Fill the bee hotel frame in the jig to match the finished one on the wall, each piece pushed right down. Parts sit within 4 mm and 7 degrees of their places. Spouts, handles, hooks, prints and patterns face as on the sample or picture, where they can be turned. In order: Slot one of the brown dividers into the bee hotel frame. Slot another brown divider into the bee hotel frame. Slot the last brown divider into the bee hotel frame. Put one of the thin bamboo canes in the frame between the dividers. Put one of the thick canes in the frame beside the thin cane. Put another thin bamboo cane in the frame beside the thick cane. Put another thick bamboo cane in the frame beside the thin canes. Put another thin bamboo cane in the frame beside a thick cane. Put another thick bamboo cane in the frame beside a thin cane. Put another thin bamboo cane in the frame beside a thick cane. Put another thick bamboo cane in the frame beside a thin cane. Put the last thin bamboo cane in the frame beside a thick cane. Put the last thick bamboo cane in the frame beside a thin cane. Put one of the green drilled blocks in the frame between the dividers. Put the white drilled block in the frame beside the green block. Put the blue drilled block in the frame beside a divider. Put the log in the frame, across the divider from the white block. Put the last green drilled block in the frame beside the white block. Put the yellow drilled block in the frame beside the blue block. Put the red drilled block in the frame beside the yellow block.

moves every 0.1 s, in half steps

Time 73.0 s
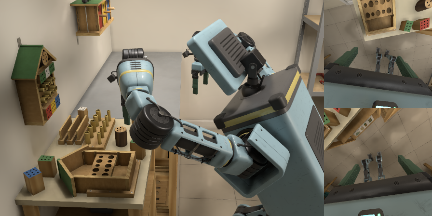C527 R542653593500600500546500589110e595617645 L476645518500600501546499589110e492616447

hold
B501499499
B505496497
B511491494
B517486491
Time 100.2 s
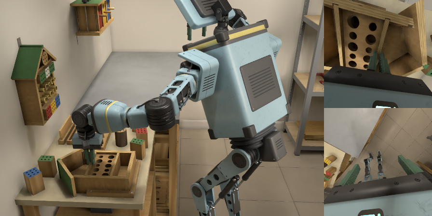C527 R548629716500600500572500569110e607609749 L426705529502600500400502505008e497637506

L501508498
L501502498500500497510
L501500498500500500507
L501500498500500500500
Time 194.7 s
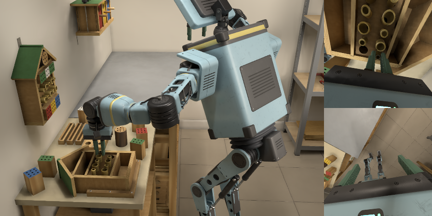C527 R548629716500600500572500569110e607609749 L434703542500600501400500505015e500635505

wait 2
L501506498
L500502500501502498510
L502502501501502498507
hold
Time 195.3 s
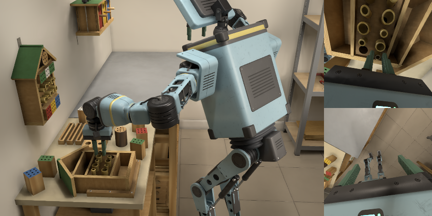C527 R547629716500600500572500569110e607609749 L434703542501600501400501505022e500635505

hold
L500496500
L500486500
L499472504
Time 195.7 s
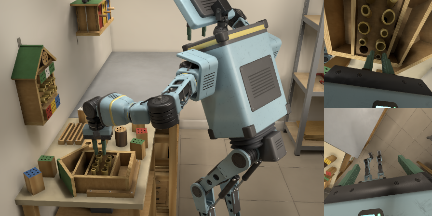C527 R548628716500600500572500569110e607609749 L434702542501600501400501505022e500634505

L495458525
L490452552500500500519
L484464581e449498522
L481482597e436502532
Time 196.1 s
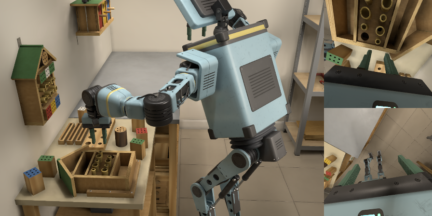C527 R548628716500600500572500569110e608608749 L432693553501600501400501505041e494633507

L480494604e429498540
L480500607e426494547
L480498607499500502500e423494553
L480498607
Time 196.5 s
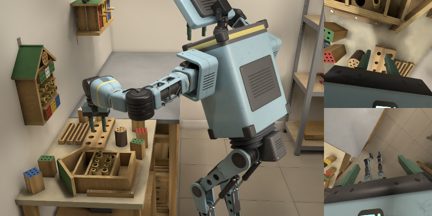C527 R548628716500600500572500569110e607608749 L428692572501600501400501505041e478632517

L480498607
L480500607
L478498605
L480498604
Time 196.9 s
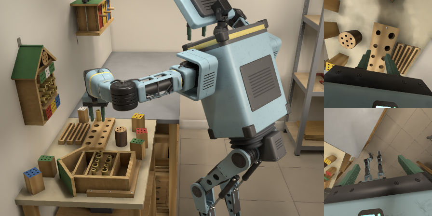C527 R548629716500600500572500569110e608609749 L423691598501600500400501505041e463630533

L481498605502500501500
L481498605
L481500605e459490591
L481502605e464488598
